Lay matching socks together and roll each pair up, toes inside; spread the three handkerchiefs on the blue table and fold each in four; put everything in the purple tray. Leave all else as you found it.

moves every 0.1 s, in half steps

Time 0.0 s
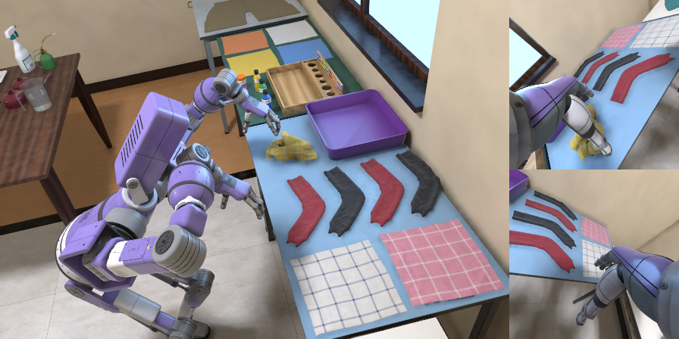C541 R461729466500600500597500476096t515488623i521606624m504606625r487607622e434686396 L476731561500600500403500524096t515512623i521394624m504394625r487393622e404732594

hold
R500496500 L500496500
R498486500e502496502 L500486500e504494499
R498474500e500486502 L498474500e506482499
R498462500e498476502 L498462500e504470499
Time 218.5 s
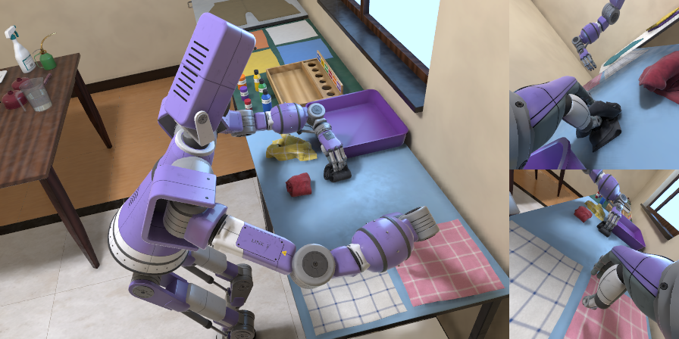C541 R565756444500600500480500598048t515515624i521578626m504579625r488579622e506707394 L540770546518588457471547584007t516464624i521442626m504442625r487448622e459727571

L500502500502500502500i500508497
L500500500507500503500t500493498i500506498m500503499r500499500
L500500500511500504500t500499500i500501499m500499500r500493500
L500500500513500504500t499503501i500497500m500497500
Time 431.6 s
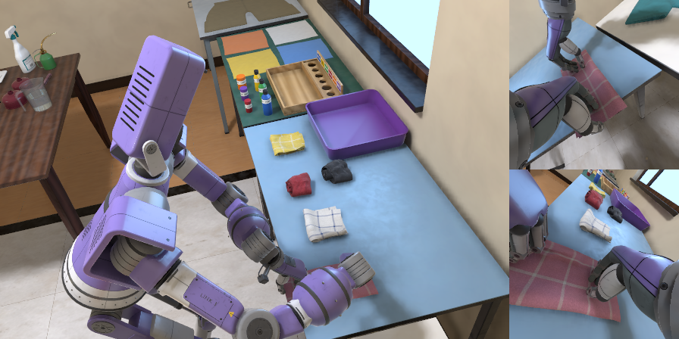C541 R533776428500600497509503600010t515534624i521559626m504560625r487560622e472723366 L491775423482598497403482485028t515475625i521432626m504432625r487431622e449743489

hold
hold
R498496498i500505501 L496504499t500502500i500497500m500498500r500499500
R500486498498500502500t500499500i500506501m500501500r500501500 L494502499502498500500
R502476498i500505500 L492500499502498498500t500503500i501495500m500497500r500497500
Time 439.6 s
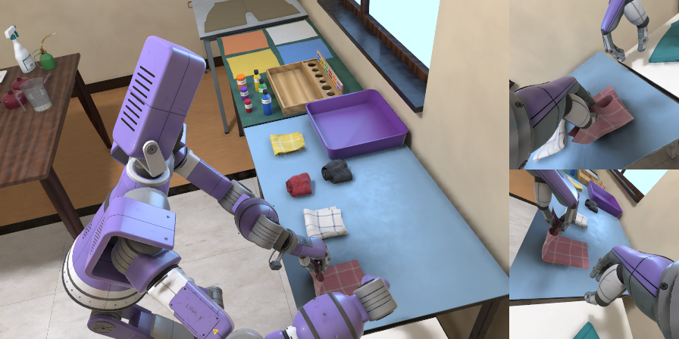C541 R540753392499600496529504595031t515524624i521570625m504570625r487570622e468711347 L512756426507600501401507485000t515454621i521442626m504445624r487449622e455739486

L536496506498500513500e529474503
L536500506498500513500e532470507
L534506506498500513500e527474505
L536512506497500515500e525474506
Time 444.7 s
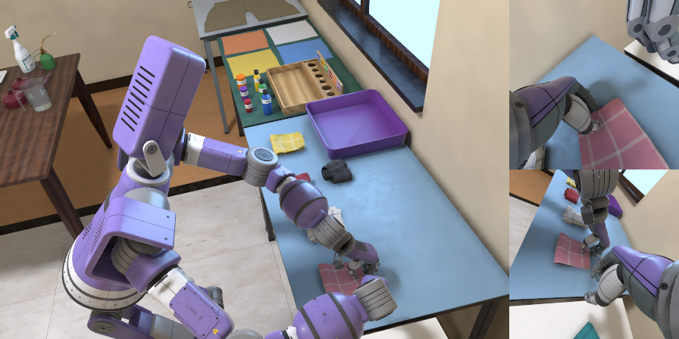C541 R540753392498600496529504595031t515524624i521570625m504570625r487570622e468711347 L544773431493600499401493484023t515472625i521434625m504434625r487433622e477709487

L504498501503500483500t500506500i500494500m500494500r500494500
L502498502503500485500t500502500i500499500m500498500r500499500
L502486500502500489500t500506500i500495500m500494500r500495500
L502472500501500494500t500502500i500499500m500499500r500499500
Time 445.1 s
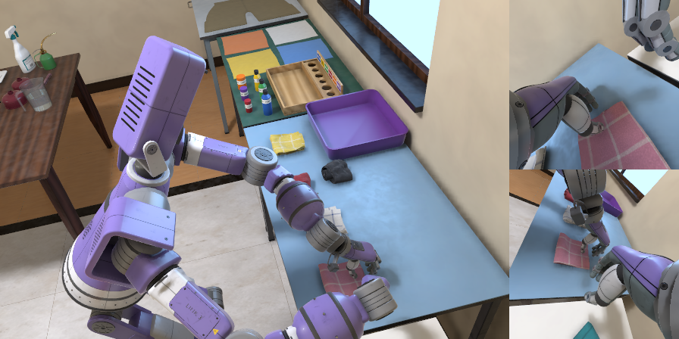C541 R540753392499600496529504595031t515524624i521570625m504570625r487570622e468711347 L545772431503600501401504485032t515477625i521430625m504429625r487429622e477709489

L504464499501500494500t500505500i500495500m500496500r500495500
L502464500t500501500i500498500m500499500r500498500
L500466500500500498500t500503500i500496500m500497500r500496500
L496470501i500499500r500499499
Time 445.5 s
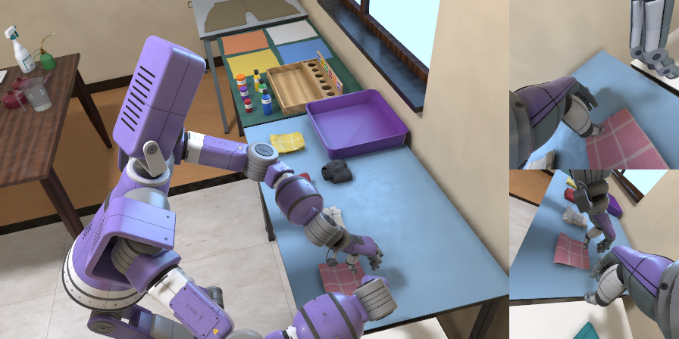C541 R540753392499600496529504595031t515524624i521570625m504570625r487570622e468711347 L545764431507600501401507485039t515480625i521426625m504426625r487425622e478707491

L494470499t500502500i500498500m500498500r500498499
L493472497
L496482499e505486503
hold
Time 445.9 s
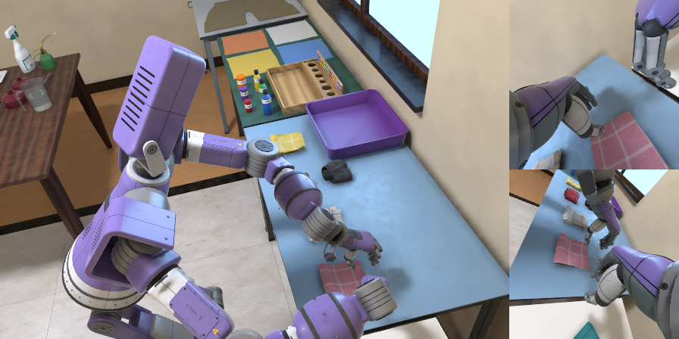C541 R540753392499600496529504595031t515524624i521570625m504570625r487570622e468711347 L544759431507600501401507485043t515482625i521424626m504424625r487423621e479704492

hold
hold
R498500502500504500500 L497498505500502500500
R495500505500510500500 L496496511500504500500
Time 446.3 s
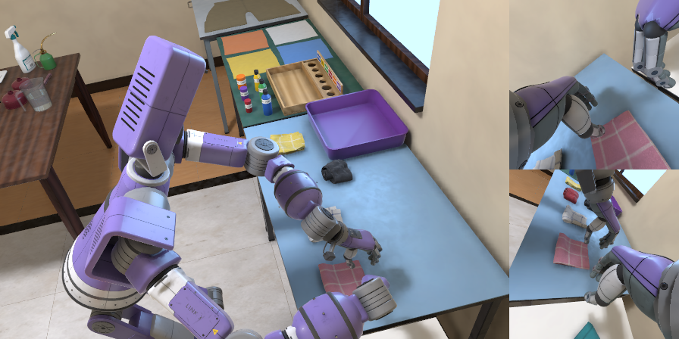C541 R540753393498600496530504595031t515524624i521570625m504570625r487570622e468711347 L544759431507600501401507485043t515482625i521424626m504424625r487423621e479704493

R492502512502516500500 L492492522500506500500
R489502516504522497500t500499500m500501500r500501500 L487490531500508500500
R487504521504526497500e476504478 L484490537500508500500
R485504521502528498500i500501500 L484490537500508502500
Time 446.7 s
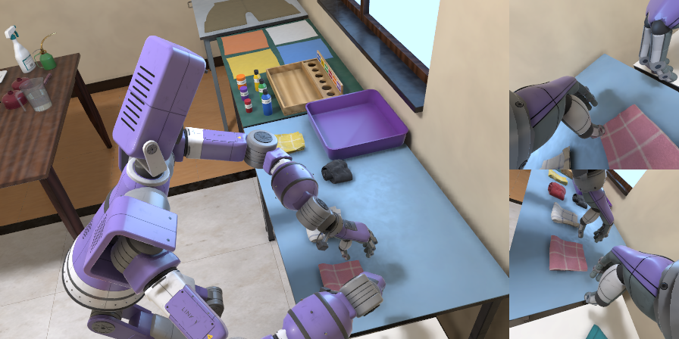C541 R538753396499600498544502590032t515523624i521570625m504571625r487571622e464712344 L542757437507600501401507490043t515482625i521424626m504424625r487423621e478704501

R484506523502530498500 L482490538500510502500
R484506525504530497500t500499500 L482490538500510502500i500501500r500501500
R484508525504528497500 L482492538500510502500
R484508525504528497500i500501500m500501500r501501499 L482492538498510500500e488488549
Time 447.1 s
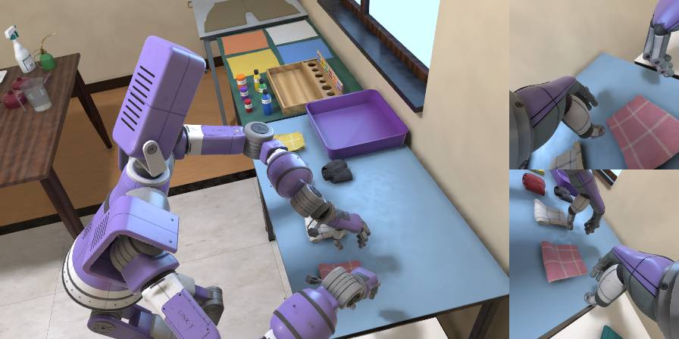C541 R534755401501600500564500577033t515522624i521571625m504571625r487571622e460714341 L537755445506600501400506498042t515482625i521425626m504424625r487424621e476703511

R482510526504530499500 L482494538498510500500
R482510526504530499500t500499500r500501500 L482496538500510502500m500501500
R483510527502528498500 L480498536500510502500
R483510529502528498500 L480498536500510502500t500499500
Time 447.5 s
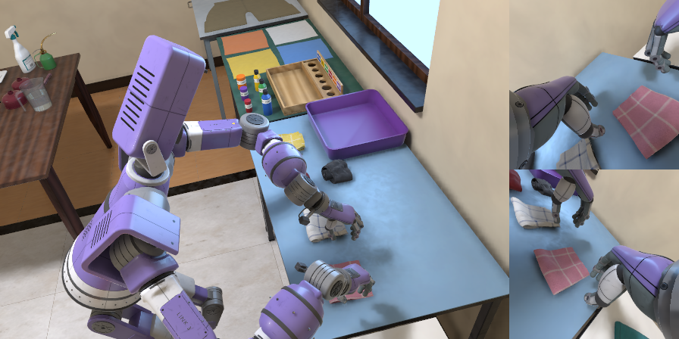C541 R531757407502600501578497562035t515522624i521572626m504572625r487572622e457717341 L533754453506600500400506505042t515482625i521425626m504425625r487424621e473701521

R480512534502526498500 L478500538500508502500
R478512536502524498500 L478500538500508502500i500501500r500501500
R476514539502524498500 L477500541500508500500
R475514541502524498500 L475500541500508500500t500499500
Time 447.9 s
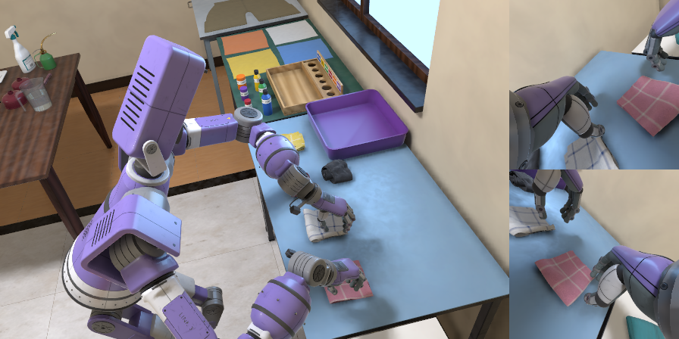C541 R527759413504600502587495549035t515522624i521572626m504572625r487572622e455722344 L529754460505600500401505510041t515481625i521426626m504425625r487425621e468701531

R475516543500524498500 L475500541500508502500m500501500e474488545
R475516541500524498500i500501500m500501500r500501500 L474498539500510502500i500501500r500501500e473484543
R477518541500524498500 L476500539500510502500
R478520536502524498500 L478500536500508502500t500499500
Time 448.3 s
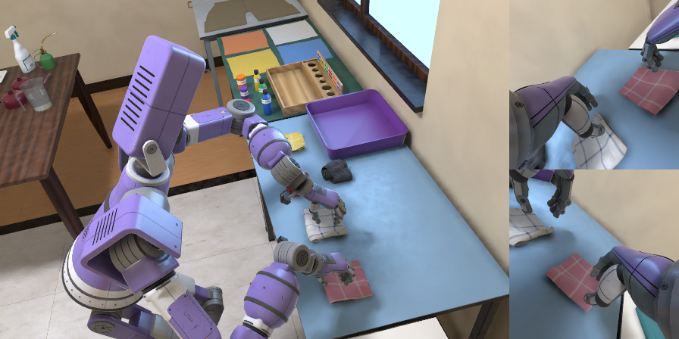C541 R522762422506600502594494533036t515522624i521573626m504573625r487573622e455729351 L524754468504600500402504517039t515481625i521426625m504426625r487426621e462698540

R483522529502524498500 L479502532500508502500m500501500
R488522522502524498500 L481500528500508500500i500501500r500501500
R490528514500518498500 L484500523500506500500t500499500
R495532507500512498500 L487500517500504502500t500498500
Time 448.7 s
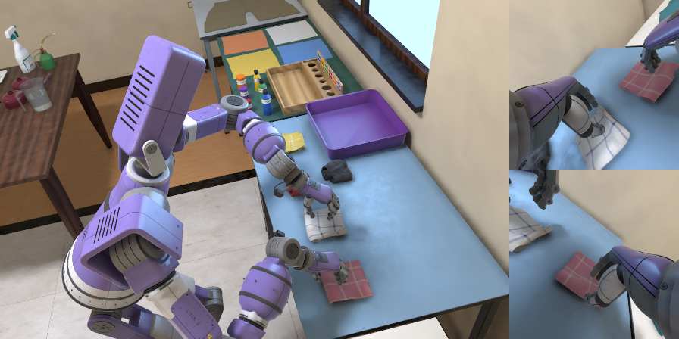C541 R519768427508600501598492517036t515522624i521573626m504573625r487573622e453736357 L520754475504600499403504522038t515480625i521427625m504427625r487427621e456697545

R498536500500506500500e491510504 L490500512t500499500
R500538500500502500500e492506501 L492500512
R500532498
R498522500 L497500505
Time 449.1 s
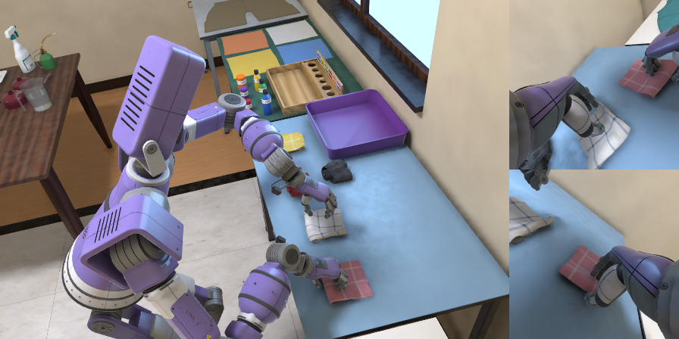C541 R519774427508600501598492515036t515522624i521573626m504573625r487573622e451737358 L518754476503600500403503523037t515479625i521428625m504427625r487427621e454697547

R500510500 L498502502
hold
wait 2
R502500500t501502500i500498500m500499500r500495500
R502502500498500502500t501507499i500495499m500498499r500494500
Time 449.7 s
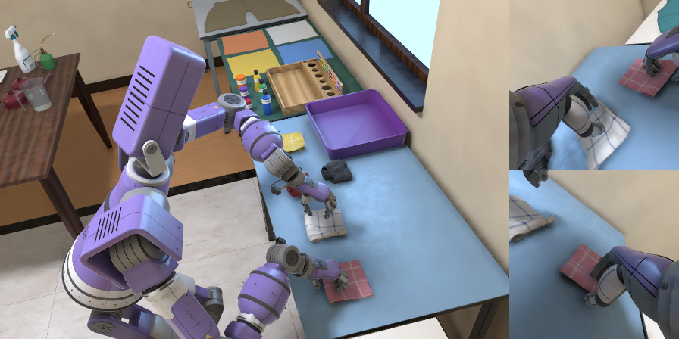C541 R519775427508600501598492515036t515522624i521573626m504573625r487573622e450738358 L518754477503600500403503523037t515479625i521428625m504427625r487427621e454697548

R502502500499500504500t500501500i500499500m500499500r500497500
R504502499t500506499i500497499m500498499r500497500
Rt500499501i500499501m500499501r501500500
R504502501t500501500i500499500r500497500
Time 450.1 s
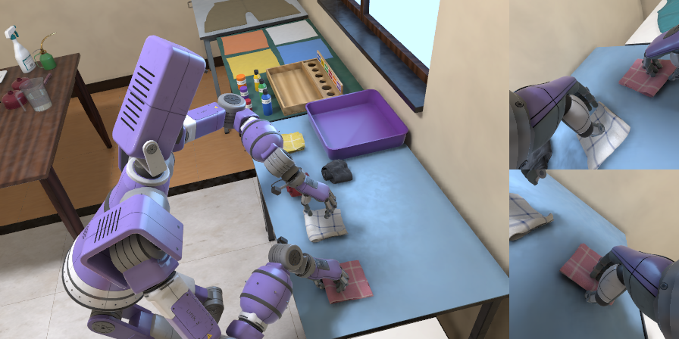C541 R519776427506600501599494515028t515527624i521569625m504571625r487568622e451738359 L518754477503600500403503523037t515479625i521428625m504427625r487427621e454697548

R504500501500500498500t501512497i500493498m500497499
R506500501t502525492i500485496m500492498r500496500
R506500501501500496500t503529489i499483495m500491497
Rt502520492m500492498r500497500
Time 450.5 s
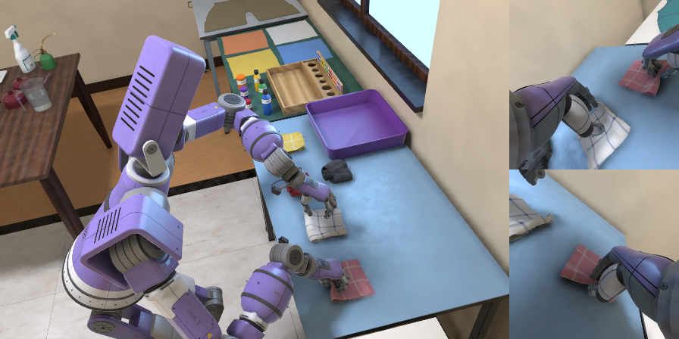C541 R521775427508600501598492515002t516544619i521559623m504564624r488564622e451738359 L518754477503600500403503523037t515479625i521428625m504427625r487427621e454697548

R504502499t502513495i499490497m500494499r500497500
R504502501500500498500t502512495i500489496r500497500
R504502501501500494500t502513495i500487496m500495499r500497500
R502502500503500491500t502514494i500486496m501494499r500496500
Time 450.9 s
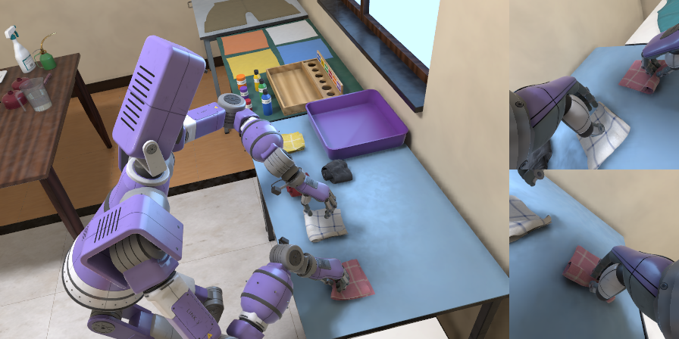C541 R521776427510600501598490515000t516546619i520560624m504561623r488561622e451738359 L518754477503600500403503523037t515479625i521428625m504427625r487427621e454697548

R502500500502500489500i500485495m501494498
R502500500500500490500t502515493i499484494m501494498r500497500
R502500500t502517492i499484494m500494498r500497500
R502498500
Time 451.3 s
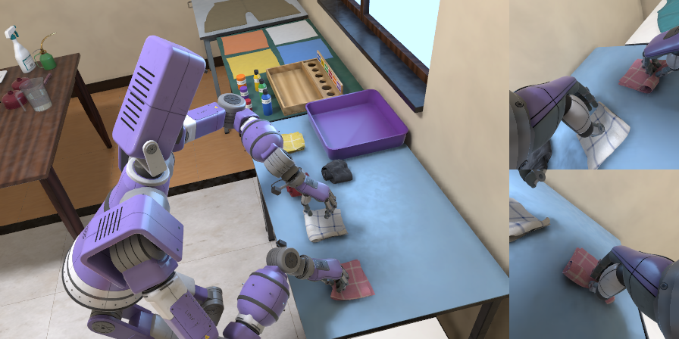C541 R522776427517599502597483515000t517545620i521560625m505559624r487557622e449739359 L518754477503600500403503523037t515479625i521428625m504427625r487427621e454697548

R502496500500500502500m500494498
Ri499483494m500493498
R500498502t502518491i499482493r500499499
Rm500493497
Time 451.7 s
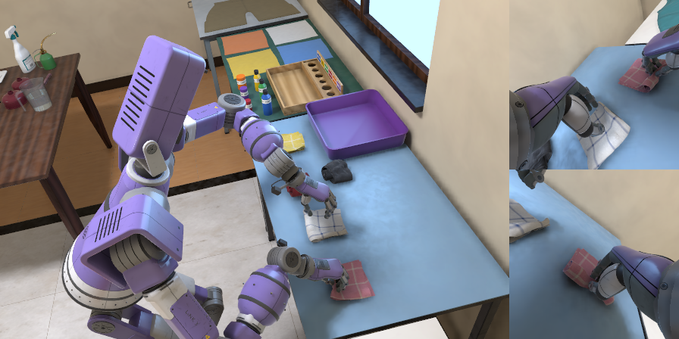C541 R522775427516599502598484515000t517545620i520559625m504559625r487556622e449739359 L518754477503600500403503523037t515479625i521428625m504427625r487427621e454697548

R500498500t502519491m500493497r500498500
Rt502518492
hold
Ri499482493
Rt501516493i499483494
R500502500500502502500t501513495i500484495m501494498
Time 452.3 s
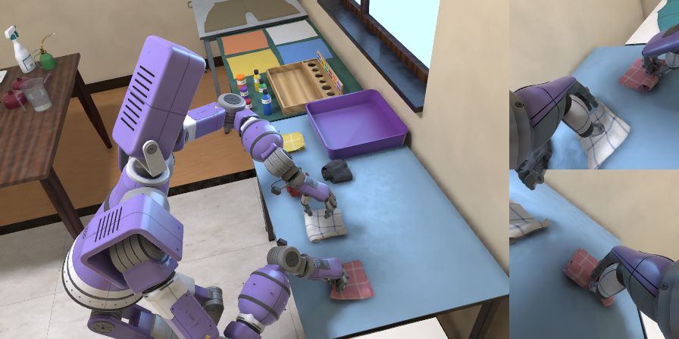C541 R522775427516599502598484515000t516545621i520560625m504559625r487554622e450738359 L518754477503600500403503523037t515479625i521428625m504427625r487427621e454697548

R500504500499502504500t501511496i500486495m501495498
R500506500499500504500t500508497i500488496r500499500
R500506500501500504500t500506498i499489496m500496498r500498500
R496504501501500506500t499502499i500492497m500497499r500500499
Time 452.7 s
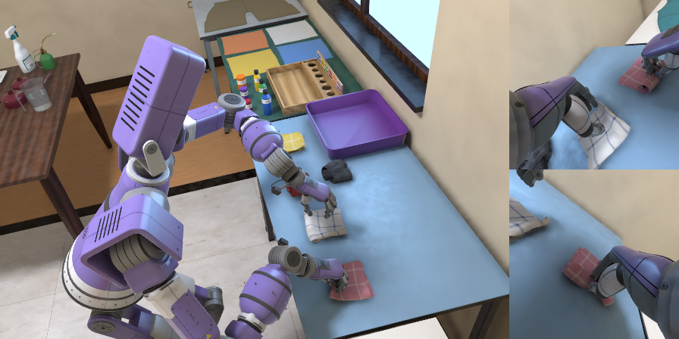C541 R522776427513599502598487515000t517544622i521559626m504558625r487554622e450738359 L518754477503600500403503523037t515479625i521428625m504427625r487427621e454697548

R494502501499500506500t499495501i500497499m500501500r500504499
R494502499499500506500t498487502i500504499m500505500r500510500
R494502499499500506500t499489503i500502500m500503501r500507500
R496500499t499485502i500509500m500508501r500509500
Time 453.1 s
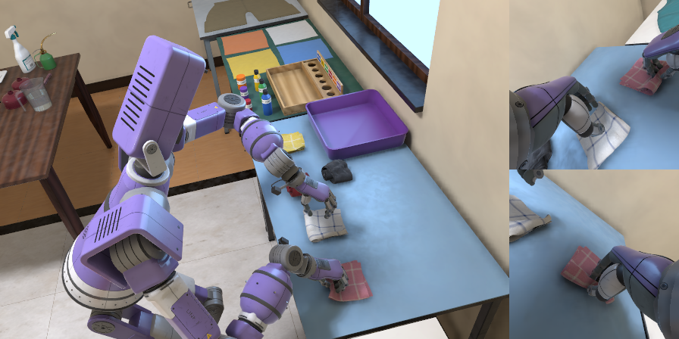C541 R521776427509600502599491515010t515535623i521561625m504561625r487561622e451738359 L518754477503600500403503523037t515479625i521428625m504427625r487427621e454697548

R496500499499500504500t500492501i500504500m500504500r500503500
R494502499t500488500i500507500m500507500r500507500
R494502499499500504500t500493500i500501500m500501500r500502500
R494502499t500489500i500505500m500505500r500506500
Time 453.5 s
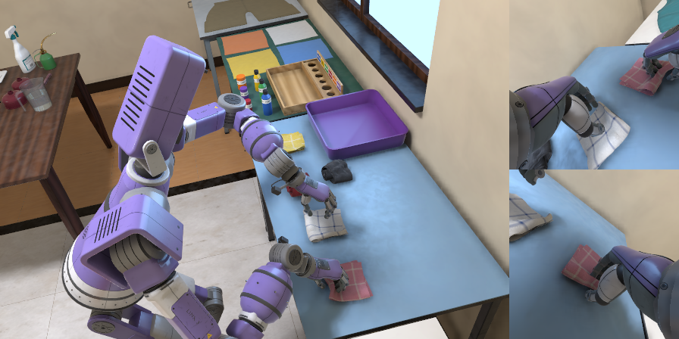C541 R520776427506600501599494515026t515526624i521567625m504567625r487567622e451738360 L518754477503600500403503523037t515479625i521428625m504427625r487427621e454697548

R496500501501500504500t500492500i500503500m500503500r500503500
R496498501500500510500t500491500i500505500m500505500r500505500
R500496500497500517500m500504500r500504500
R502496500496500521500t500499500i500504500m500504500r500504500
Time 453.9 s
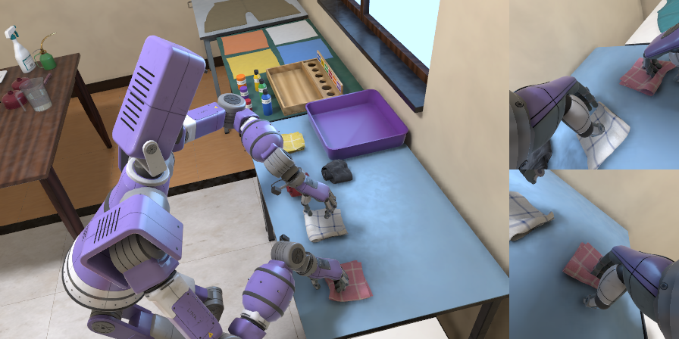C541 R519775427499600500599501515040t515516624i521572625m504572625r487572622e453737361 L518754477503600500403503523037t515479625i521428625m504427625r487427621e454697548

R502496500498500521500t500503500e528486509
R500496500
hold
hold
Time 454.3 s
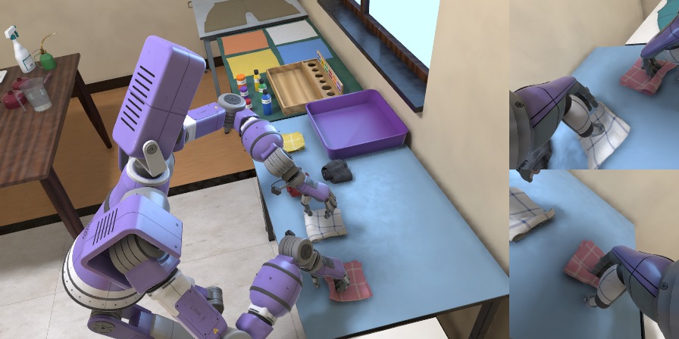C541 R518775427490599499598510515040t515519624i521574625m504574625r487575622e457736362 L518754477503600500403503523037t515479625i521428625m504427625r487427621e454697548

hold
hold
R500494500t500501500
R500488502t500502500i500499500m500499500r500499500
R505476503t500504500i500498500r500495500
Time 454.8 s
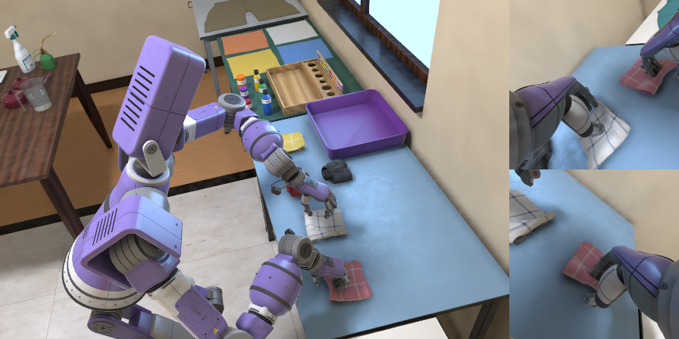C541 R519773427490599499598510515038t515520624i521574625m504574625r487574622e457735362 L518754477503600500403503523037t515479625i521428625m504427625r487427621e454697548

R507470505t500501500m500498500r500498500
R511476506500498500500t500503500m500499500r500495500
R516486507500498498500t500510498i500495499m500497499
R525494506t500503500i500496500m500496500r500498500
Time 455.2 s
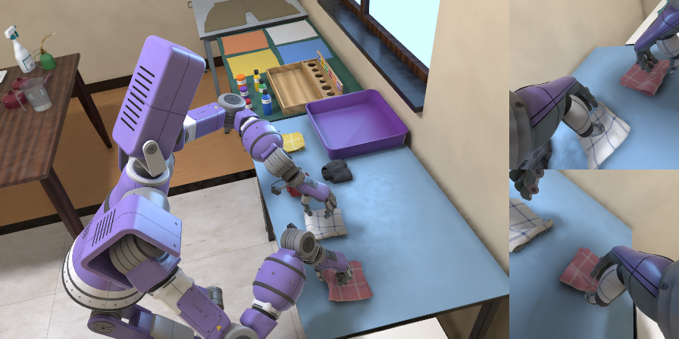C541 R521769428491600499598510515033t515524624i521571625m504572625r487569622e459734363 L518754477503600500403503523037t515479625i521428625m504427625r487427621e454697548

R534498506t500505500m500498500r500498500
R540498507t500497502i500501501r500498500
R538500507502500498500t500501501i500497501m500496501r500495500
R529506505501500494500t500503500i500496500m500496500
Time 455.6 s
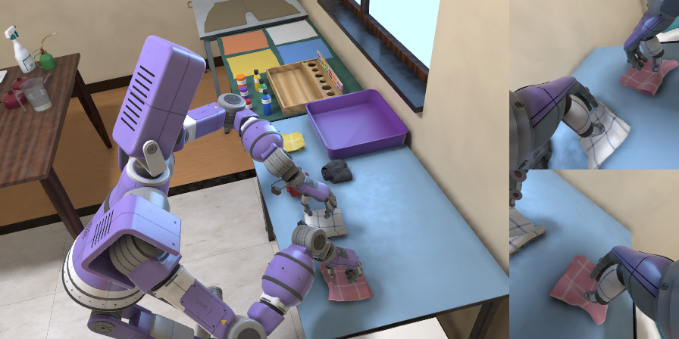C541 R529769430492600499598508515026t515527625i521568626m504568626r487566622e463733367 L518754477503600500403503523037t515479625i521428625m504427625r487427621e454697548

R519514503501500492500i500494500m500495500
R509524503500500490500t500504499i500497499m500499499
R504530501502500489500t501510497i500494498m500498499
R502528500t500501500i500498500m500499500
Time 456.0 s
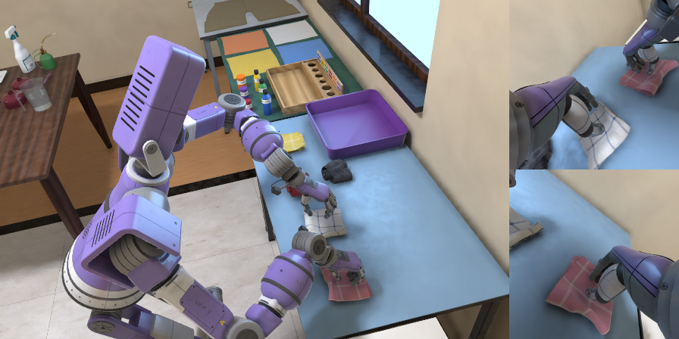C541 R531774430498600500599502515014t516534623i521562624m504565625r487564622e462735367 L518754477503600500403503523037t515479625i521428625m504427625r487427621e454697548

R500518498t500506499i500496500m500498500
R498508500500500498500t501510497i500493498m500496499
Rt499498501i500501500m499500500
R500500500t499494502i500504501m500500501
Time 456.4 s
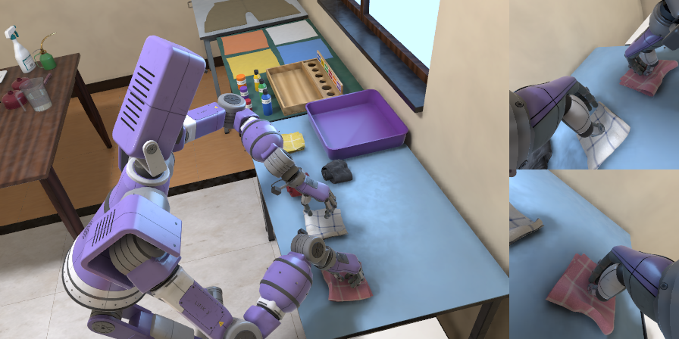C541 R531775430499600499599501515008t516538622i521558624m504563624r487564622e460736367 L518754477503600500403503523037t515479625i521428625m504427625r487427621e454697548

Rm500501501
hold
Rt500498500
R500502500500500502500
R500506500
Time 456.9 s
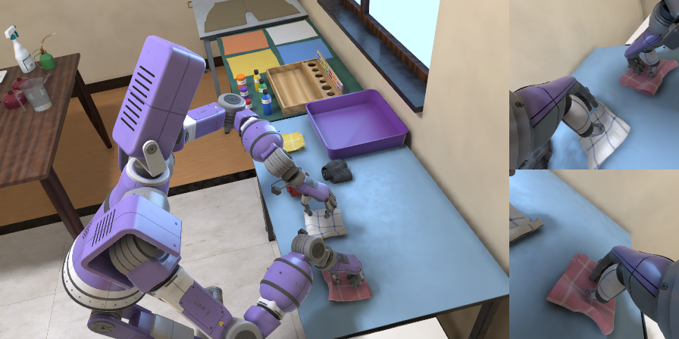C541 R531776430499600500599502515017t515531624i521563625m504563625r487564622e460735367 L518754477503600500403503523037t515479625i521428625m504427625r487427621e454697548

R500508500500500502500
R500508500t500497500i500504500m500503500r500503500
R496506499t500496500m500504500
R494506499i501506500m500505500
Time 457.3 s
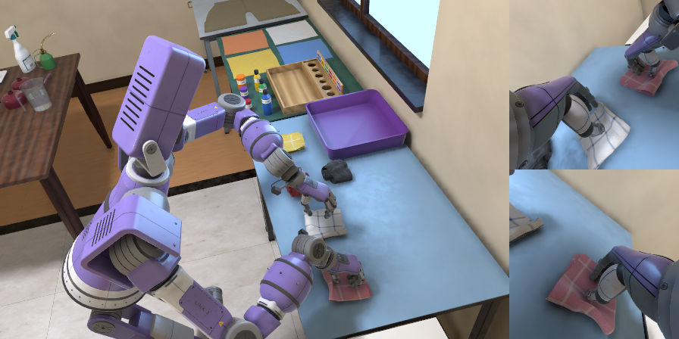C541 R531776430498600500599502515019t515530624i521563625m504564625r487566622e460736367 L518754477503600500403503523037t515479625i521428625m504427625r487427621e454697548

R491506497t501493501i501508501m500507501r500504500
R491504497t501493501i501508501m500506501r500503500
R492504499t501489501i500511501m500509501r500505500
R492506499t500492500i500508500r500502500
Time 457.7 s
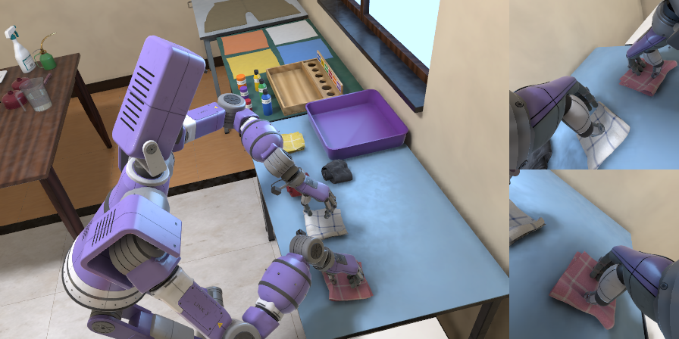C541 R530776430498600500599502516034t516522625i521571625m504572625r487571622e460736367 L518754477503600500403503523037t515479625i521428625m504427625r487427621e454697548

R491506497500502500500t500489499i500512500m500510500r500506500
R491506497t500492499i500508500m500507500r500503500
R491506497500500500500t500486500i500512500m500511501r500507500
R491506497t500489500
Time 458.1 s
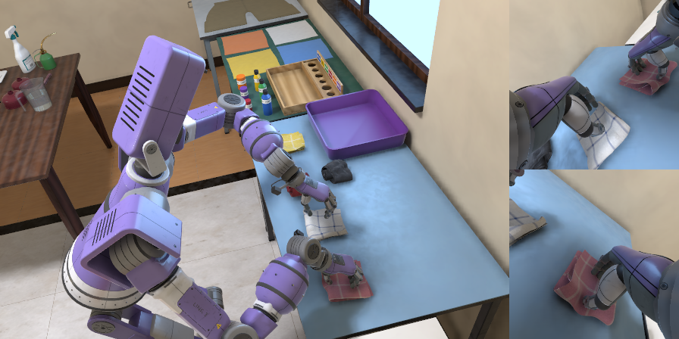C541 R528776429499600500599501515052t516513624i521581625m504579625r487576622e458736366 L518754477503600500403503523037t515479625i521428625m504427625r487427621e454697548

R491504497t499488500i500511500m499511501r500507500
R491506497i500508500m499510500r500506500
R491506497500500500500t500499500i500507499m499510499r500506500
R491506497t500502501i500499500m500508500r500505500
